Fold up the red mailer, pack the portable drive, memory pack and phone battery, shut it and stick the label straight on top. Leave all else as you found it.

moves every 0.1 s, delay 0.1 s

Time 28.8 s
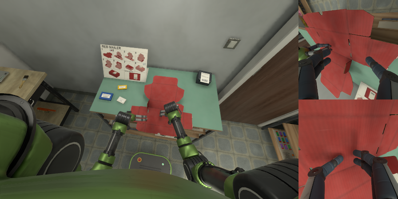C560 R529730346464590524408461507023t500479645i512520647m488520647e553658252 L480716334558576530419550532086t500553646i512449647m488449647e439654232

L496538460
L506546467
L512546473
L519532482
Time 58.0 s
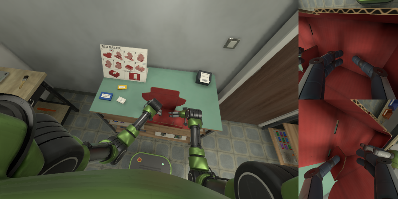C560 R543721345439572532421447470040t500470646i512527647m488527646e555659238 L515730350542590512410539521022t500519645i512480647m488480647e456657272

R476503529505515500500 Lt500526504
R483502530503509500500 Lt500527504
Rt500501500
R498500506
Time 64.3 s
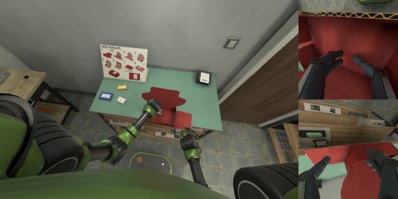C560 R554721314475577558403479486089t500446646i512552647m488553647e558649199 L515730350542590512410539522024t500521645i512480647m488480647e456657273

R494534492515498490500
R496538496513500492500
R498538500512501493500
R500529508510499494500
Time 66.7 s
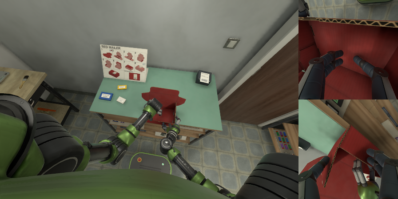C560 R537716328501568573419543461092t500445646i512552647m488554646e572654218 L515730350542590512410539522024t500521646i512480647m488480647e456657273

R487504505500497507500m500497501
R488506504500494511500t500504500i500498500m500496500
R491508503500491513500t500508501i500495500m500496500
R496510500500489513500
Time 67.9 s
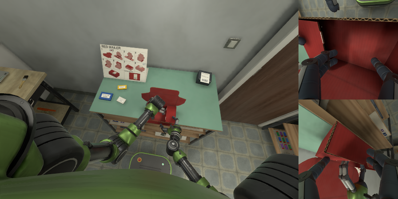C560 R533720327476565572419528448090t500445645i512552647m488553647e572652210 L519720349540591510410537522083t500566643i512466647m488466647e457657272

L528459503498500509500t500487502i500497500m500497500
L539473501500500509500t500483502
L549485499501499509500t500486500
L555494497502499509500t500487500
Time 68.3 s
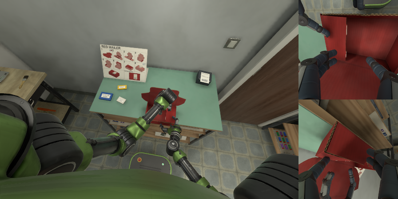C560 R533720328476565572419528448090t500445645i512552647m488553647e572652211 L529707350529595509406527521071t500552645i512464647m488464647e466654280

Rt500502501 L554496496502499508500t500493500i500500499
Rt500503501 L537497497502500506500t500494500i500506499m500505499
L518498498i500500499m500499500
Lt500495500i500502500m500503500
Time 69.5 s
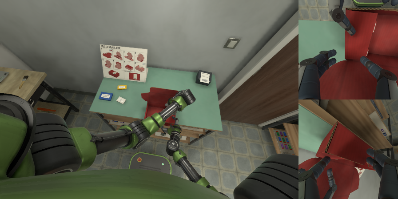C560 R533720328476565572419528448089t500446646i512552647m488553647e571652211 L546706350520597512404517521058t500538645i512463647m488463647e483646287

hold
hold
L498510501498499500500
L497521503496498499500
L496528503494498496500
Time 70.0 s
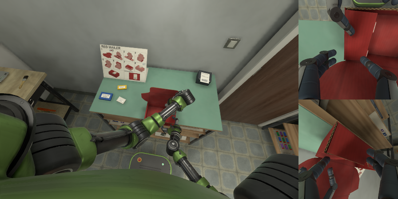C560 R533720328476565572419528448090t500446645i512552647m488553647e572652211 L545708350520597511404517520058t500538645i512463647m488463647e483646287

L497528502493499492500t500496500i500504500m500504500
Rt500502500 L498525501493500490500t500495500i500505500m500505500
L499522500494501489500i500505500m500505500
L500518499496501491500t500495500i500505500m500505500
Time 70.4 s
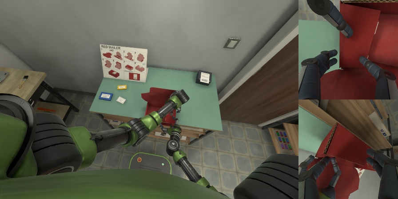C560 R533720327476565572419527448089t500447645i512552647m488553647e571652210 L545718350528596503405527517052t500535645i512466647m488466647e482645289

Rt500499500 L501515498497501492500t500495500i500506500m500505500
L501513499498500493500t500495500m500501500
R499499499501500501500 L501513499499500494500i500501500m500499500
R498498498504500504500 L502511499499500495500t500496501
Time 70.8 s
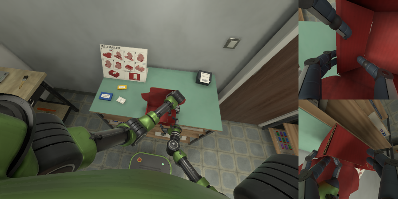C560 R533721327475565572419527448089t500446645i512552647m488553647e571652210 L546723350537593499409537517042t500529645i512471647m488469647e480646290

R496497496508499507500 L503509498499500496500t500496501
R497495496511499509500 L503507498499500496500t500496499i500506499m500505499
R498494496512498509500 L503507498
R501494497512498508500 L503506499500500498500t500496498i500508498m500507499
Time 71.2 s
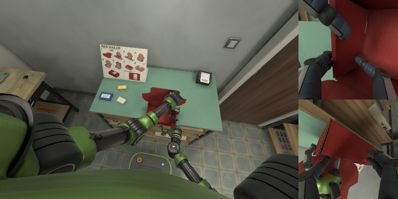C560 R532719326470556577417525450089t500446645i512552647m488553647e572652209 L547726350541591498410541516037t500525645i512471647m488470646e479646290

R502495497511498507500 L504505499i500506499
R504497498508498505500 L503505499t500497500m500504500
R505498498505499503500 L503504498t500497500i500504500m500503500
R506499498 L503503498
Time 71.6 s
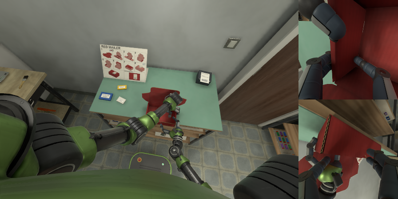C560 R533717326464544582416524451089t500446645i512552647m488553647e572651207 L548728350542591498411542516028t500521644i512477646m488475646e480646291

R506499498 L503503499i500503500m500502500
L503503499m500503500
L502503499t500499500i500504499
L502503498m500503499
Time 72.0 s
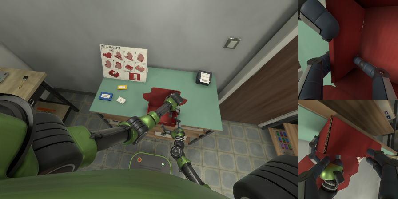C560 R535717326464543583416524451089t500446645i512552647m488553647e570651205 L550729350542591498411542516026t500520643i512477647m488476646e482645292

L501503498
L501503498t500498501i500505499m500504499
Li500506499m500505499
Lt500497500i500507498m500506498
L500503498
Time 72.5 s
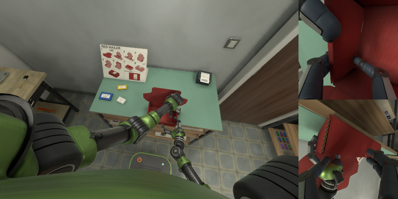C560 R535717326464543583416524451089t500446645i512552647m488553647e570651205 L550729350542591498411542516026t500519644i512477647m488476646e482644292

Lt500496499i500509497m500508498
hold
Lt500494499i500510497m500509498
hold
Lt500493498i500511497m500510497
hold
Lt500491497i500512496m500511496
hold
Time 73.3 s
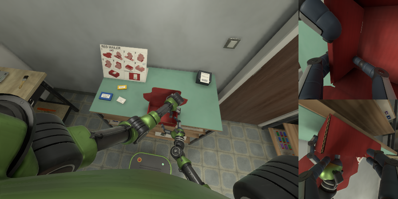C560 R535717326464543583416524451089t500446645i512552647m488553647e570651205 L550729350542591498411542516025t500519643i512477646m488476646e482644292

Lt500490497i500514496m500513496
hold
Lt500489497i500514496m500513496
Lt500487496i500515495m500515495
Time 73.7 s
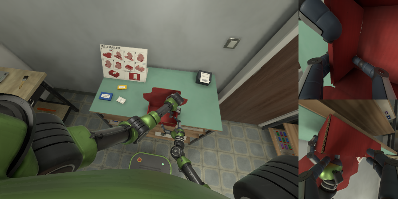C560 R535717326464543583416524451089t500446645i512552647m488553647e570651205 L550729350542591498411542517023t500518643i512478646m488478645e482644292

Lt500487496i500516495m500516495
R499499498
L498502499t500487496i500517495m500517495
R499498498 Lt500486495i500517494m500516494
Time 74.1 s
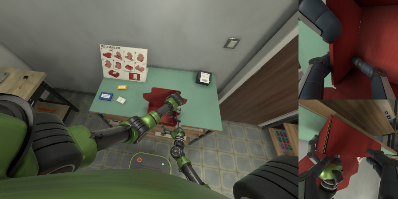C560 R535717326464543583416524451089t500446645i512552647m488553647e570651205 L550729350542591498411542516017t500515642i512481645m488480645e482644292

Lt500486495i500516495m500516495
R499499499 Lt500485494i500515495m500515495
Lt500486494i500513495m500513495
Lt500485494i500514495m500514495
Lt500484493i500515494m500515494
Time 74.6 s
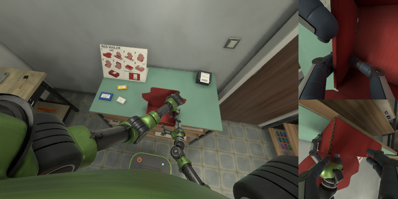C560 R535717325464543583416524451089t500446645i512552647m488553647e570650204 L550730350542591498411542516005t500510642i512488644m488487643e482644292

Lt500489496i500512496m500512496
Lt500494498i500508497m500508497
Lt500497500i500505499m500506499
Lt500499500i500504499m500504499
Lt500500501i500502500m500503500
Lt500500501m500502499
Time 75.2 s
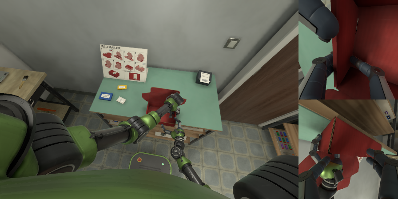C560 R535717325464543583416524451089t500446645i512552647m488553647e570650204 L550730350542591498411542516007t500511643i512487645m488487644e482644292

Lt500501501i500501500m500501500
Lt500499500i500502500m500502500
Lm500502500
Lt500490496i500509497m500508497
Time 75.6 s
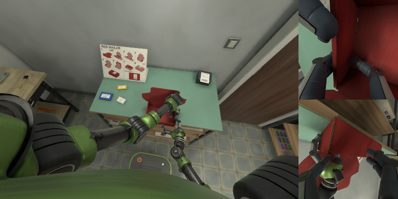C560 R535717325464543583416524451089t500446645i512552647m488553647e570650204 L550730350542591498411542516009t500512644i512487646m488486645e482644292

Lt500479489i500518492m500517492
Lt500470481i500525487m500525487
Lt500472482i500525487
Li500526487m500525487
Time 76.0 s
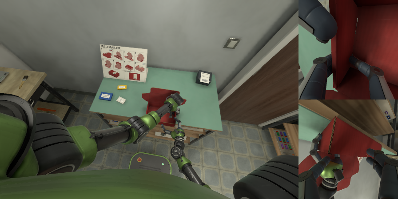C560 R535717325464543583416524451089t500446645i512552647m488553647e570650204 L550730349542591498411542516004t500509643i512488645m488487644e482644292

hold
Lt500474484
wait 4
L499499499
hold
hold
R501501499 Lt500476486i500524487m500524488
R502502498 L499499499t500481491i500520491m500519491
R502507498 Lt500487494i500515493m500515493
R500512499 Lt500492498i500511496m500511496
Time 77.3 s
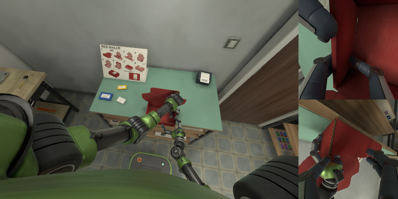C560 R536717325464543583416524451089t500446645i512552647m488553647e570650204 L550730349542591498411542516004t500509643i512489646m488488644e482644292

R499514500 Lt500496499i500507497m500507497
R497514500 Lt500497500i500505498m500506498
R497516499 Lt500498499i500504498m500504498
R497518499 Lt500498500m500503499
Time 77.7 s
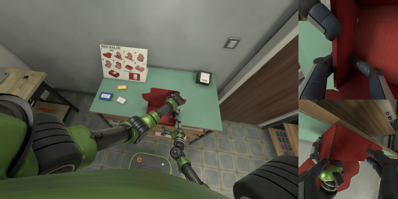C560 R536720326464541584416526452091t500445645i512552647m488553647e569651207 L550730350542591498411542516007t500511644i512488646m488487645e483644293

R498517499t500503501 Lt500498499i500503499m500503499
Rt500505502 Lm500502499
R500514500t500507502 Li500503499
Rt500509502 Lm500502499
